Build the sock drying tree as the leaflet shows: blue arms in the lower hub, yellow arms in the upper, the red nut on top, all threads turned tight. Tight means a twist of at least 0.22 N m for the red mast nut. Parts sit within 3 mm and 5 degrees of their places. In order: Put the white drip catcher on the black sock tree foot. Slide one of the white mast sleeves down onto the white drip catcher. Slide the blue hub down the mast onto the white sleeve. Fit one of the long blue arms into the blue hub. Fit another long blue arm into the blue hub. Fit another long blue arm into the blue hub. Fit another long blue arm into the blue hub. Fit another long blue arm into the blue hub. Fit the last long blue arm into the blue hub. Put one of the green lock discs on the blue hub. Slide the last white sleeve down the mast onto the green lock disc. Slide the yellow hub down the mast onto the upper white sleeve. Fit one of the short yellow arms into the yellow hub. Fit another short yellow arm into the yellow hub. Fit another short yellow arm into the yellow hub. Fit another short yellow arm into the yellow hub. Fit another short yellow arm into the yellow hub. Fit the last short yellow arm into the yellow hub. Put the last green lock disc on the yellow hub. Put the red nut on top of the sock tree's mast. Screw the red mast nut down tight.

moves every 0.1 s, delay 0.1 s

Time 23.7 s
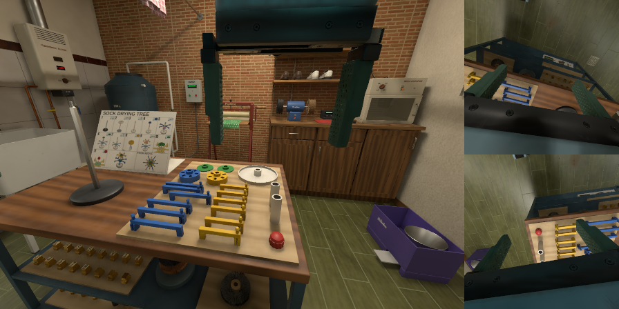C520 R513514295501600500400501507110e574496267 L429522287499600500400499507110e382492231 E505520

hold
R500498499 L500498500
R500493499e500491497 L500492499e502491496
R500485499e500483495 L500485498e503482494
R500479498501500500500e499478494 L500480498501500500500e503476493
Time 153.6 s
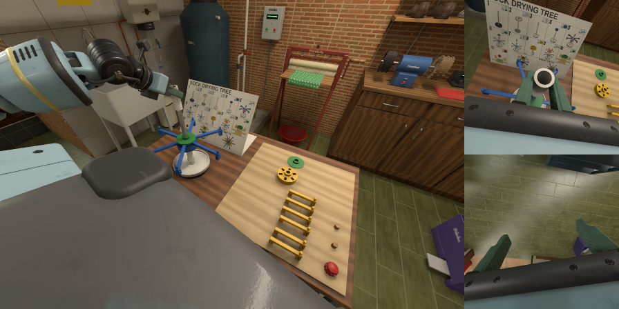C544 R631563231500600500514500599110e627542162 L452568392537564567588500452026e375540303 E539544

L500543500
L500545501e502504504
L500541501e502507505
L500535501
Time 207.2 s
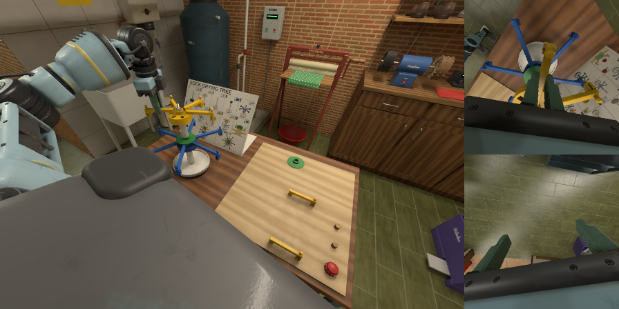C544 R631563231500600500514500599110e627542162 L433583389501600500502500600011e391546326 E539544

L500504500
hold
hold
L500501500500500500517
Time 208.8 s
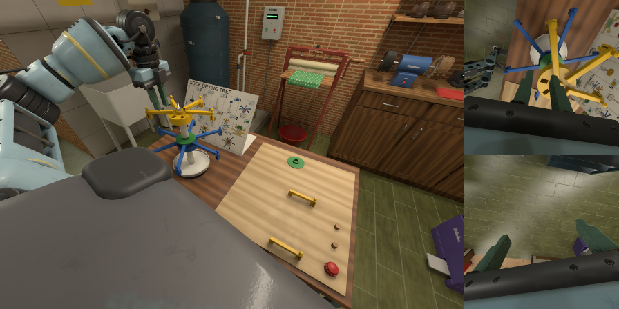C544 R631563231500600500514500599110e627542162 L442576378500600500549500587028e391545326 E539544

L534523463500533500500
L534523464500532500500
L535523465499532500500
L535524465499533500500
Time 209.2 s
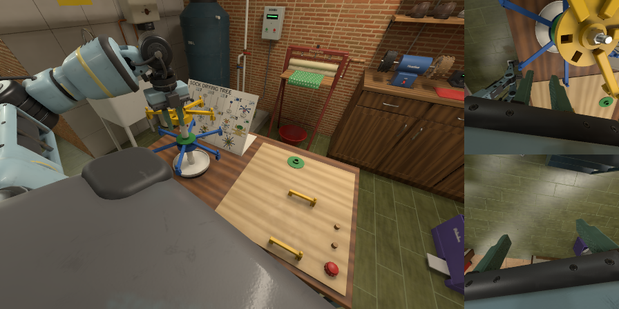C544 R631563231500600500514500599110e627542162 L455584365500600501581500559028e391546326 E539544

L535524465500534499500e513495511
L535523466500534499500
L536522467500533499500
L536524466499533500500
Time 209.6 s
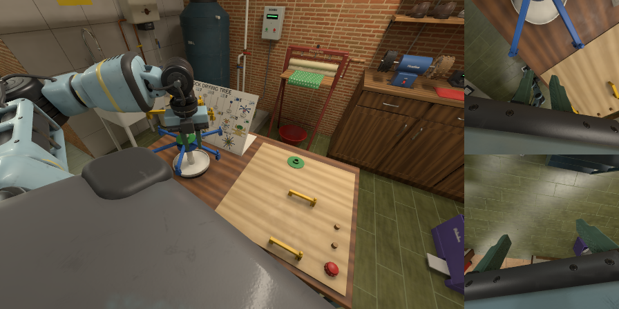C544 R631563231500600500514500599110e627542162 L471594350500600501599500512028e396545330 E539544

L537524467500534500500
L537523469500535500500e537495521
L537523469500535500500e542495520
L538523470500535499500e546498519
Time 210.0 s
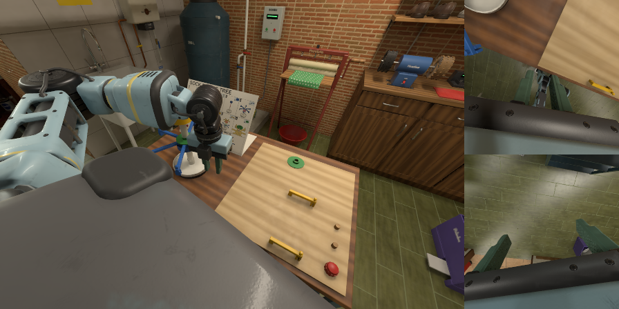C544 R631563231500600500514500599110e627542162 L487604336499600500592501461028e410543339 E539544

L538523470500535499500
L538524470500535500500
L539522472500535499500
L538523473499535499500
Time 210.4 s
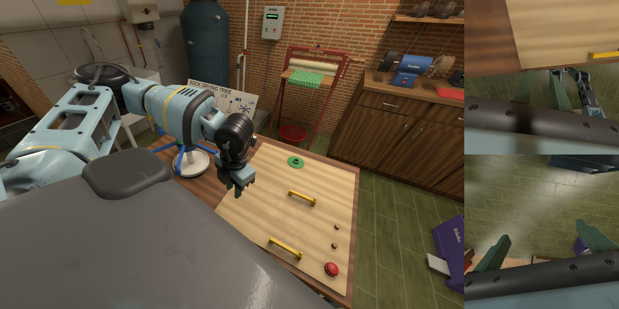C544 R631562231500600500514500599110e627542162 L505615322500600500554501416028e438544348 E539544

L538523473500535500500e555508502
L539523474500535500500e556508498
L539522475500535499500e553510494
L537523474500534499500e550513491
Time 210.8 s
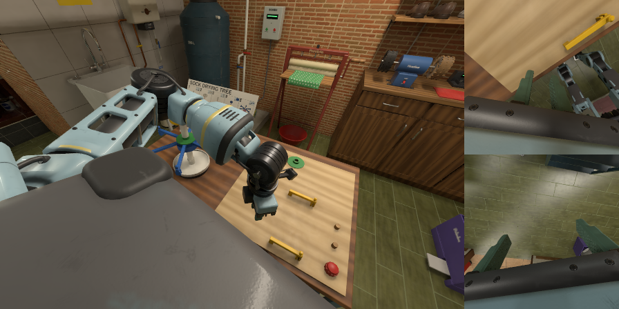C544 R631563231500600500514500599110e627542162 L522626311499600500504500400028e462549348 E539544

L537521473500533499500
L534520473500530500500
L527515479500522500500
L518510486500515499500
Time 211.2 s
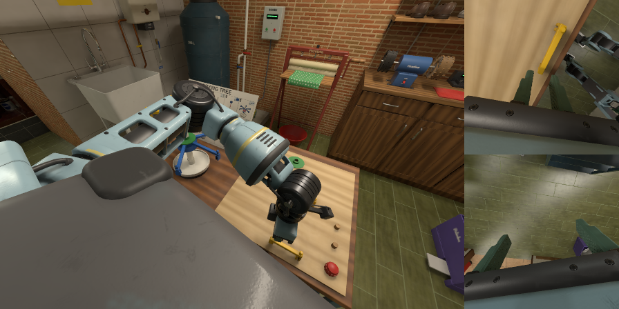C544 R631563231500600500514500599110e627542162 L538635300499600500458500409028e481554342 E539544

L508505493
L502502498500502499500
hold
hold
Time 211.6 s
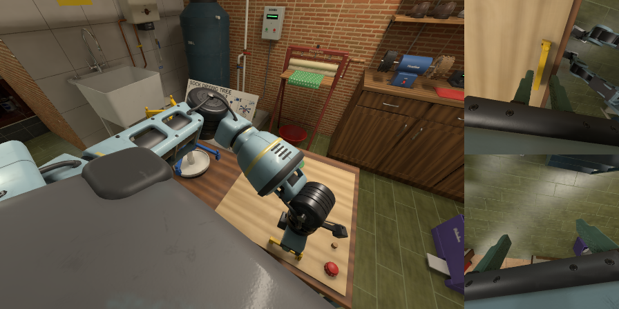C544 R631563231500600500514500599110e627542162 L541637297500600500450500413028e483556341 E539544

L500511500
L500523501
L500527501500500501500
L500522501
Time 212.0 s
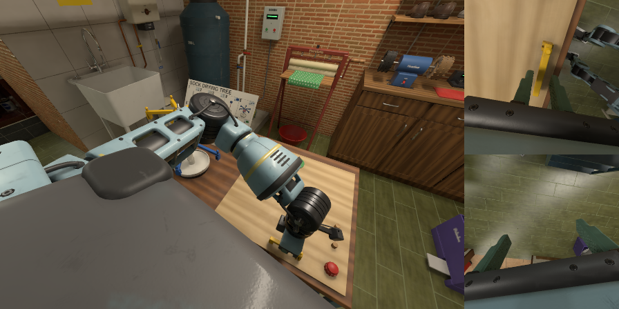C544 R631563231500600500514500599110e627542162 L541643297500600500450500413028e484559341 E539544

L500513501
hold
hold
L500500500500500500472
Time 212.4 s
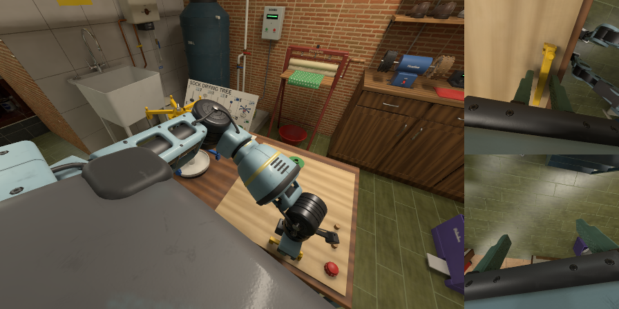C544 R631563231500600500514500599110e627542162 L541648297499600500450500413028e485562340 E539544

hold
hold
hold
hold
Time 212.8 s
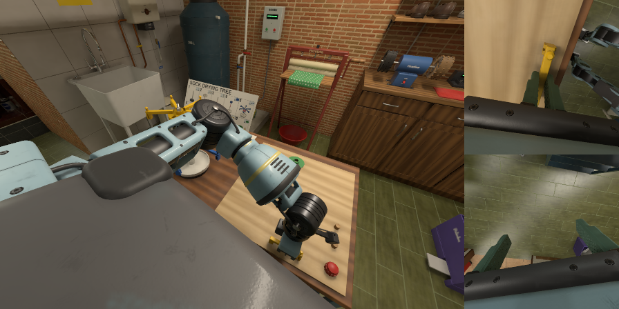C544 R631563231500600500514500599110e627542162 L541648297499600500450500413011e485562340 E539544

hold
L500487500
L499473501500502500500e497480504
L494460505500508500500e490471508
L487455509499514500500e481468511
L476459518499517500500
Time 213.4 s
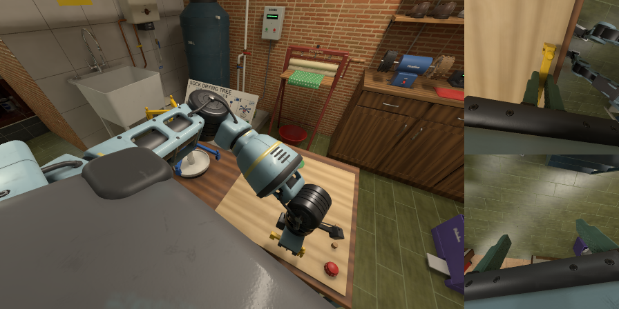C544 R631563231500600500514500599110e627542162 L540637298500600500445500416011e482555342 E539544

L468466525500518500500
L462472529500517501500
L460474531500516501500
L460476531500516500500
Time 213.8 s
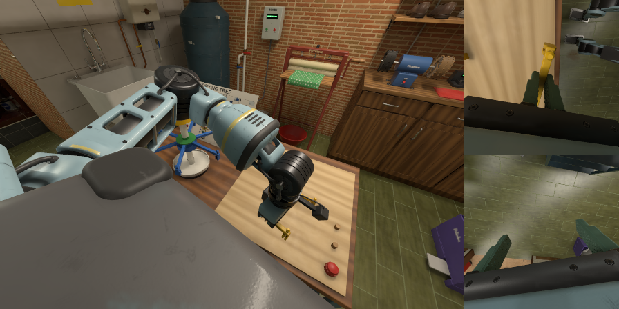C544 R631563231500600500514500599110e627542162 L527621308500600500426500433011e465544347 E539544

L460476531500516500500e442486501
L461476531500516500500e443487496
L461475532500516501500
L460476531500517501500
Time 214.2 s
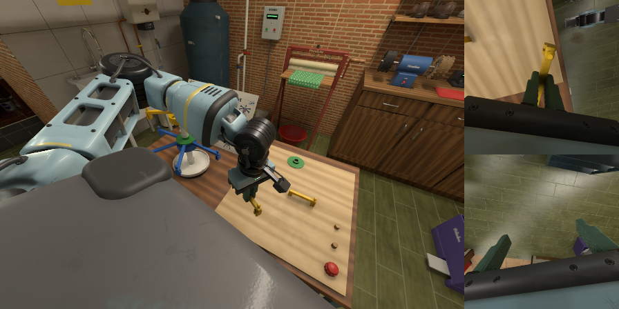C544 R631563231500600500514500599110e627542162 L510611321501600500412500452011e439539348 E539544

L460477531500517500500
L461476532501516500500
L460476532501516501500
L460475531500516501500
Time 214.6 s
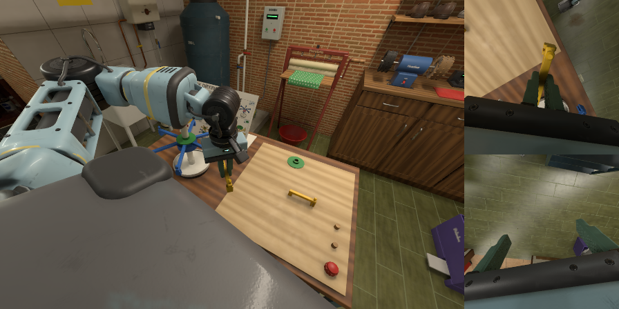C544 R631563231500600500514500599110e627542162 L493601334501600500403501476011e416539341 E539544

L461476531500516500500
L461476532500516500500
L460476533501516501500
L460475532501517501500
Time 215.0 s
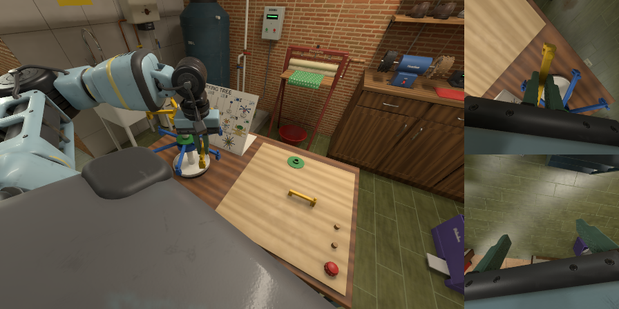C544 R631563231500600500514500599110e627542162 L475590347501600499400501500011e400542333 E539544

L461475532501517500500
L461476532500516500500
L461477532500516501500
L460478532501517501500
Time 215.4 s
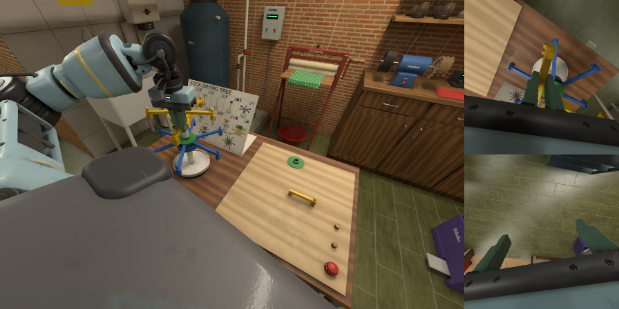C544 R631563231500600500514500599110e627542162 L458580361501600499403501524011e392545326 E539544

L463482530501517501500
L473497522501514501500
L486511513501512501500
L495511506
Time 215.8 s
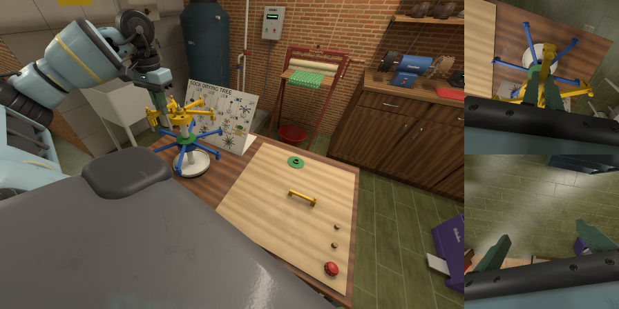C544 R631563231500600500514500599110e627542162 L442573372500600499411501546011e389546324 E539544

L499504502
L500501500500500500500
L500500500
hold
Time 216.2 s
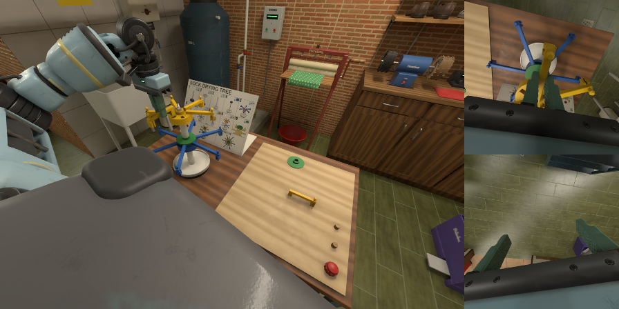C544 R631563231500600500514500599110e627542162 L441576373500600499414500552011e389547323 E539544

L501502501
L501505500501501500500
L501506500
L500506500500500500500
L500505500
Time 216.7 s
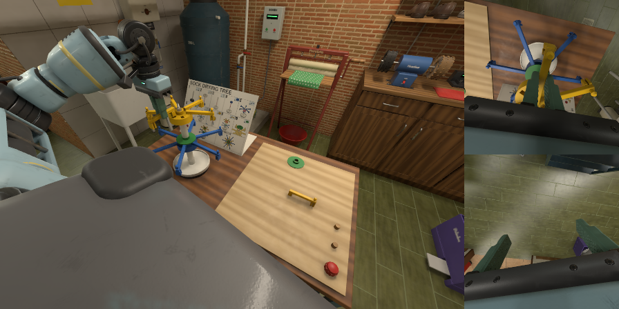C544 R631563231500600500514500599110e627542162 L441578373500600500415500553011e388547323 E539544

L500505500
L500506500
L500506500
L500506500
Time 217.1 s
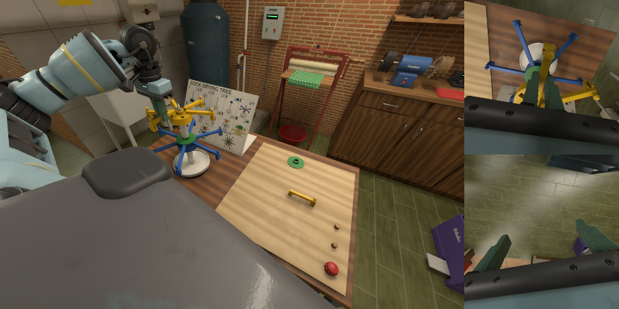C544 R631563231500600500514500599110e627542162 L441580373500600500415500552011e388547322 E539544

L500505500
L500505500
L500506500
L500505500
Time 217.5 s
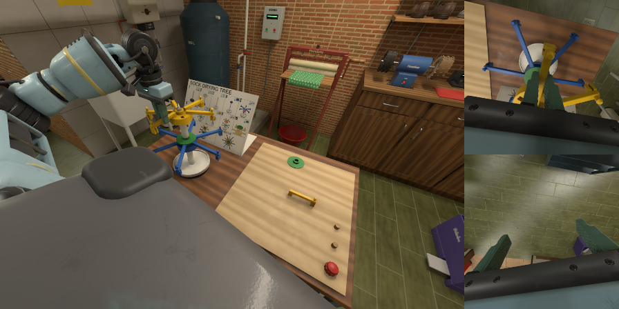C544 R631563231500600500514500599110e627542162 L441583373500600500415500552011e387548322 E539544

hold
L500501500
hold
hold
L500501500500500500517
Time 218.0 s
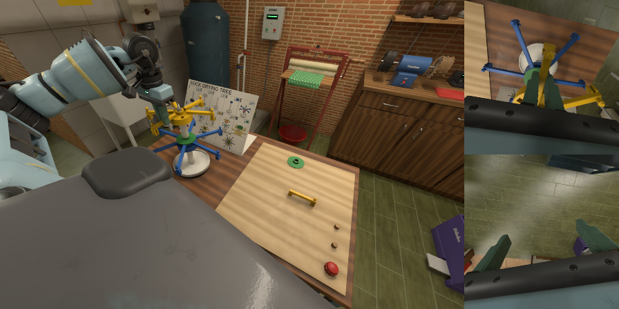C544 R631563231500600500514500599110e627542162 L441584373500600500415500552011e387548322 E539544

hold
hold
hold
L500495500
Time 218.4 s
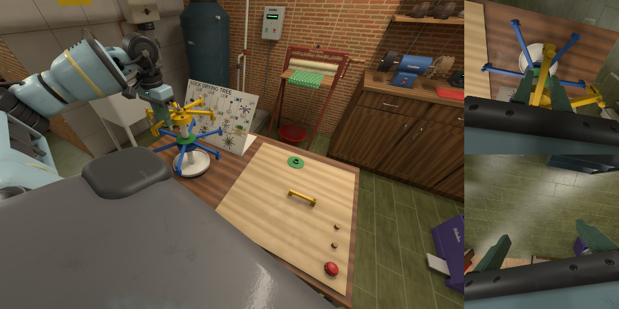C544 R631563231500600500514500599110e627542162 L441584373500600500415500552028e387548322 E539544

L500483500
L505474499500497500500
L518474496500488500500
L531485492499482500500
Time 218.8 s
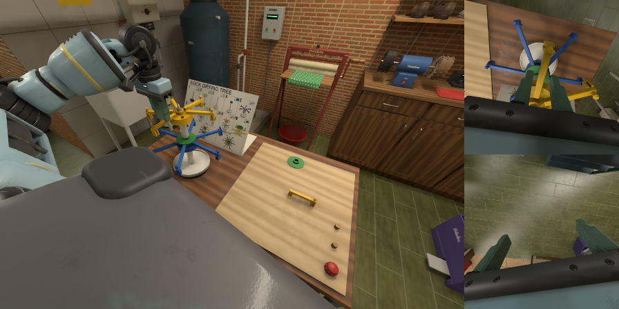C544 R631563231500600500514500599110e627542162 L442578373500600500414500551028e389547323 E539544

L541505489499482500500
L546521489500483500500
L547526488500483500500
L547526487500483500500e524494517
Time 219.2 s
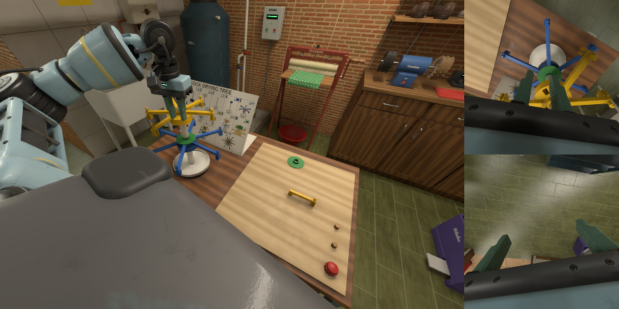C544 R631563231500600500514500599110e627542162 L461580369500600500403500524028e398544332 E539544

L548526487499483500500e526492517
L548526488500483499500e531494518
L547526488500483499500e534498518
L547526488500483499500
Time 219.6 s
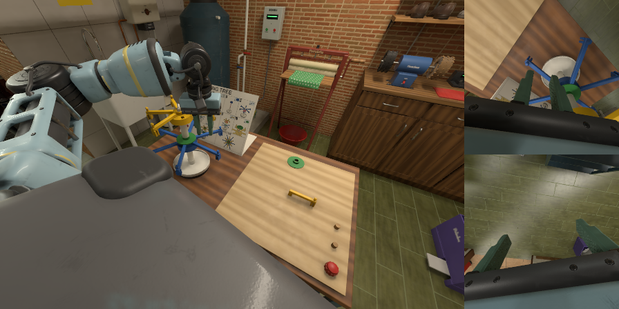C544 R631563231500600500514500599110e627542162 L481591364499600500400499498028e411541340 E539544

L548526488500483499500
L548526488500484500500
L548527488500484500500
L547526488500483499500
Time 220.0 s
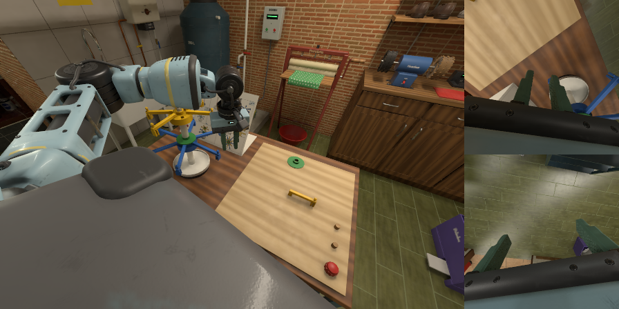C544 R631563231500600500514500599110e627542162 L500601359499600500403499477028e424542345 E539544

L547526488500483499500
L547526488500483500500
L548526488500483500500e549508502
L548526488500484499500
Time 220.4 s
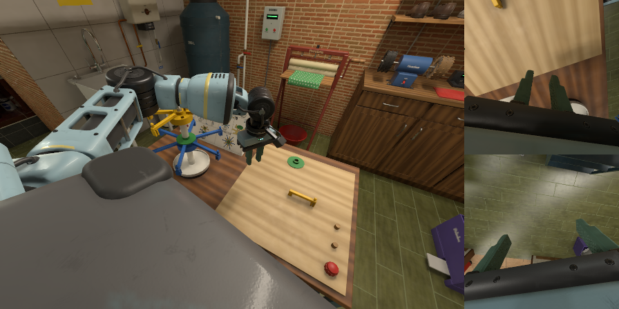C544 R631563231500600500514500599110e627542162 L520613354499600500412499453028e445546349 E539544

L547526488500484499500
L547526488500484500500
L548525489500484500500
L548524489501484499500
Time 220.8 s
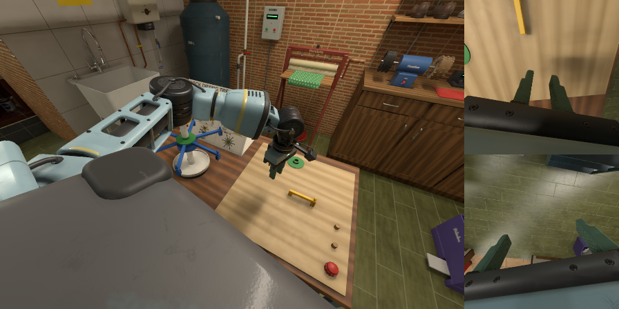C544 R631563231500600500514500599110e627542162 L543625349499600499428499431028e472553346 E539544

L547523488501484499500
L543521489500485500500
L534516492500488500500
L522510495501492499500
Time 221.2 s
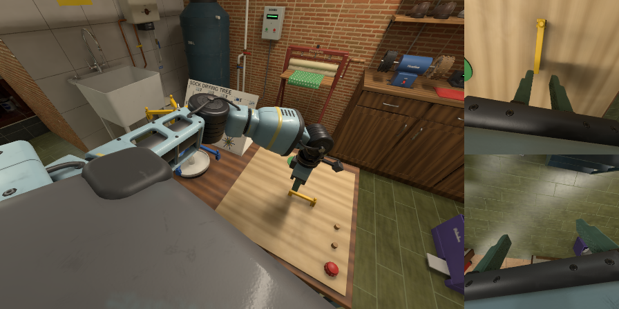C544 R631563231500600500514500599110e627542162 L561634344499600499444499417028e487559339 E539544

L510504499501496499500
hold
hold
hold
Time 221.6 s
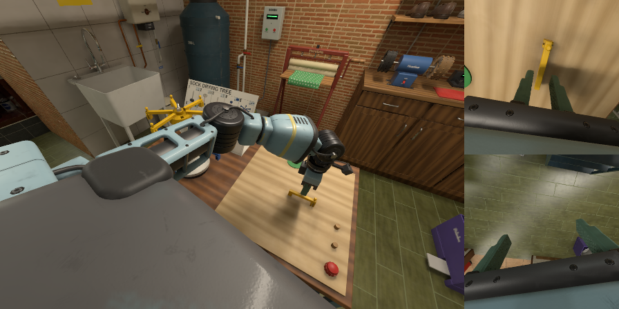C544 R631563231500600500514500599110e627542162 L567637343500600500450500413028e493561336 E539544

L500512500
L500523500
L500527499
L501522500
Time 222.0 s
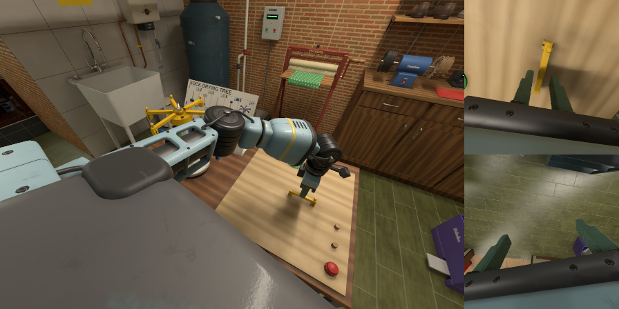C544 R631563231500600500514500599110e627542162 L567643343500600500450500413028e494566334 E539544

L500513500
L500505500
hold
L500500500500501500472
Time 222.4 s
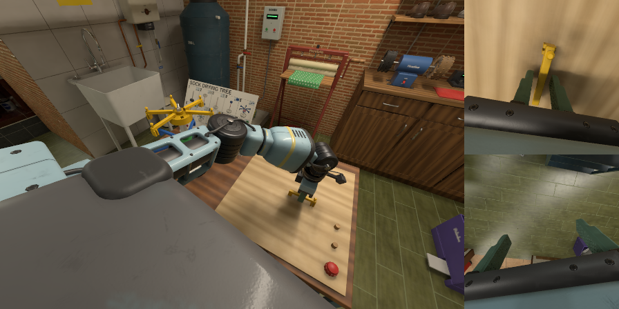C544 R631563231500600500514500599110e627542162 L567648343500600500450500413028e495568333 E539544

hold
hold
hold
hold
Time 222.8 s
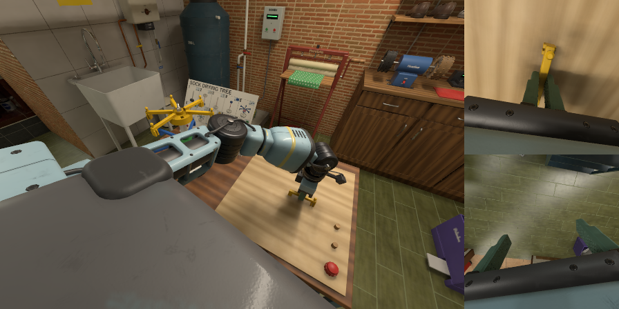C544 R631563231500600500514500599110e627542162 L567648343500600500449500414011e495568333 E539544

hold
L500487500
L499473500
L493459502500503500500
L484455504500505500500
L472457508500506500500e469470520
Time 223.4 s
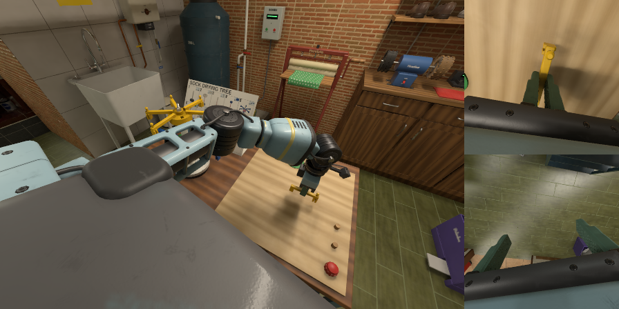C544 R631563231500600500514500599110e627542162 L565635344500600500447500415011e489559338 E539544

L461465511499507501500
L455469514499507500500
L453473514499506500500
L452473514500506501500
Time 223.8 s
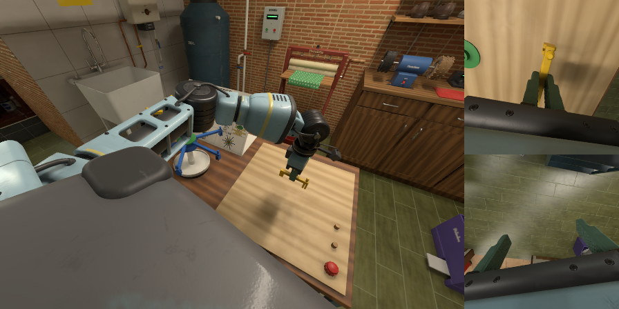C544 R631563231500600500514500599110e627542162 L548620349501600500439501421011e470549347 E539544

L452473514500506501500
L452473514500506501500
L452474514499506501500
L452474514499507500500
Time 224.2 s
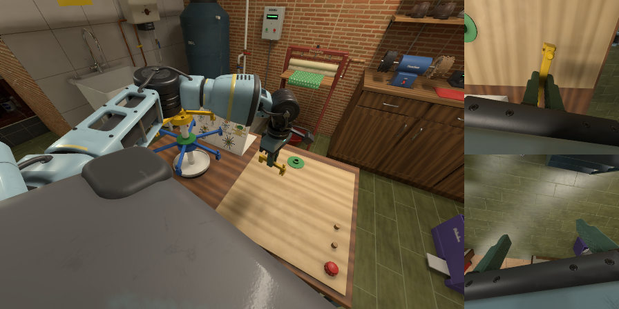C544 R631563231500600500514500599110e627542162 L528608354500600501432501426011e449544349 E539544

L452474514500507500500e452487496
L452473514500506501500e455489494
L452473514500506501500e458494492
L453474514499506501500e460496490
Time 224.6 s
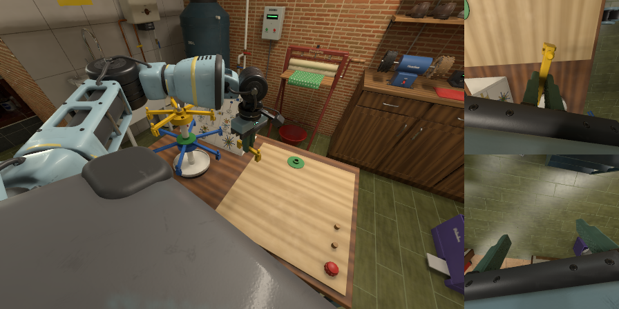C544 R631563231500600500514500599110e627542162 L510598359501600500426501432011e433540347 E539544

L453472515500506500500
L452474514500506500500
L452474514500506501500
L453473514500506501500
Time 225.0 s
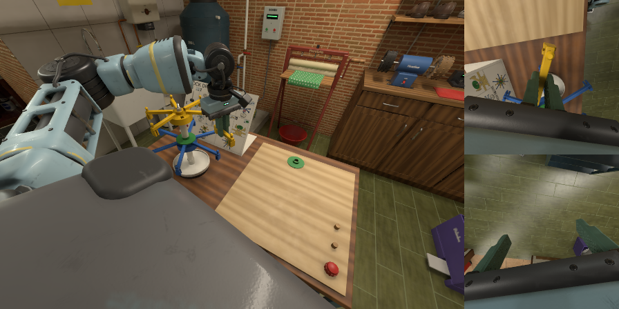C544 R631563231500600500514500599110e627542162 L489586365501600500420501440011e415539341 E539544

L453474514500506501500
L453476514500506500500
L456481514500506500500
L468496510500506501500
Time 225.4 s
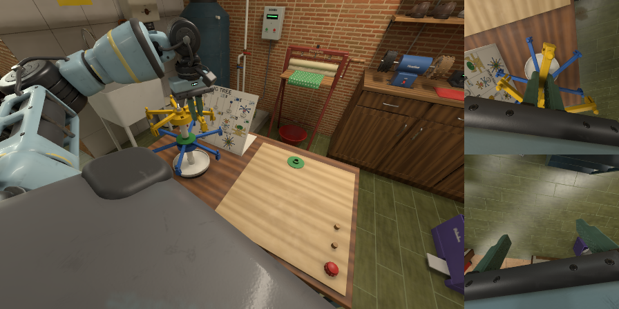C544 R631563231500600500514500599110e627542162 L468575370501600500415500447011e403540335 E539544

L482510505500505501500
L493511502
L499504501
hold
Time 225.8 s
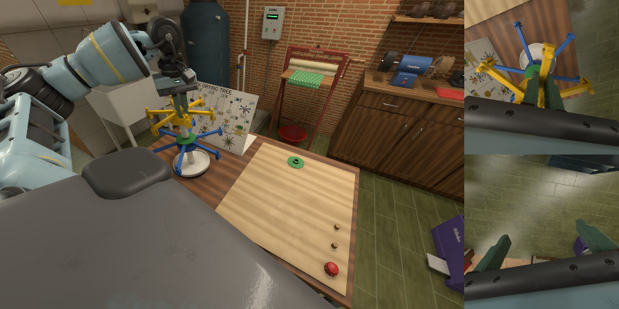C544 R631563231500600500514500599110e627542162 L459576373500600500412500453011e398543331 E539544

hold
hold
L500503500
L501505501
L501506501
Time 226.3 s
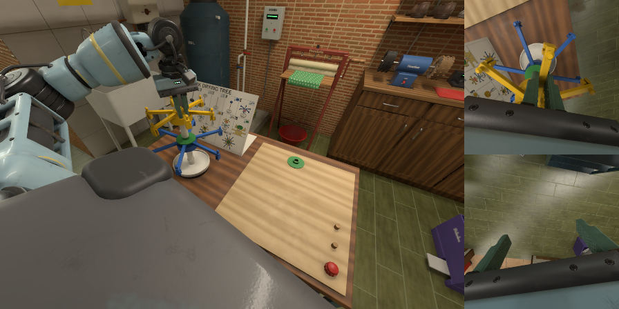C544 R631563231500600500514500599110e627542162 L459577373500600500412500453011e398543331 E539544

L500505500
L500505499
L500506500
L500506500
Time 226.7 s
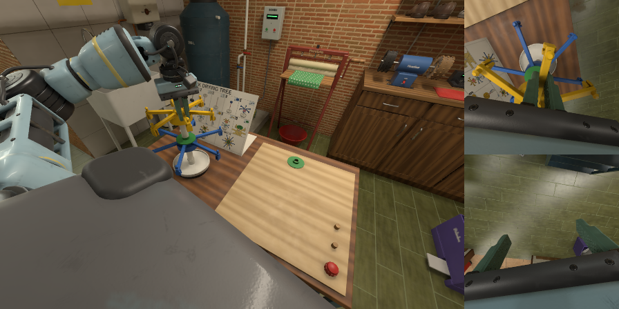C544 R631563231500600500514500599110e627542162 L459579373500600500412500453011e398543331 E539544

L500506500
L500505500
L500505500
L500506500
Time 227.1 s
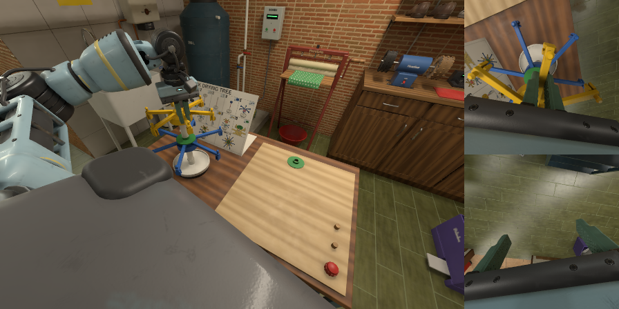C544 R631563231500600500514500599110e627542162 L459582373500600500412500453011e397544331 E539544

L500506500
L500504500
hold
hold
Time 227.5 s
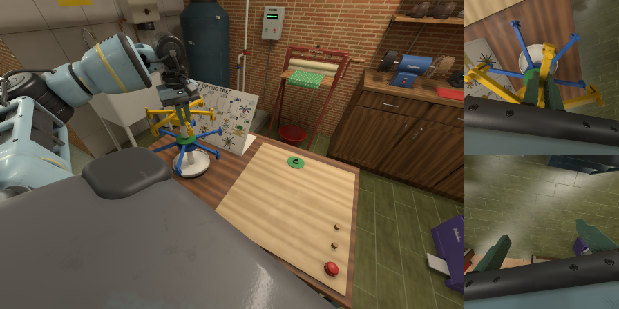C544 R631563231500600500514500599110e627542162 L459584373500600500412500453011e397544331 E539544

L500501500500500500517
hold
hold
hold
L500500500
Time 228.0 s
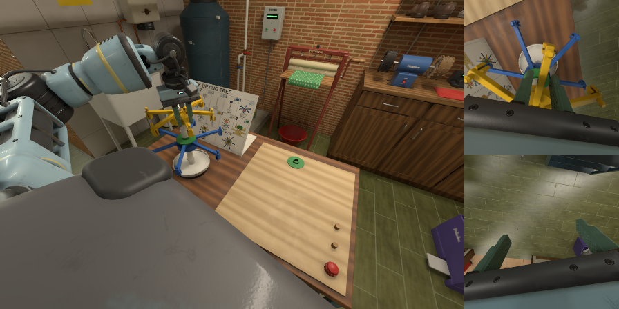C544 R631563231500600500514500599110e627542162 L459584373500600500412500453028e397544331 E539544

L502500501
L504500502
L506500503
L506500503
hold
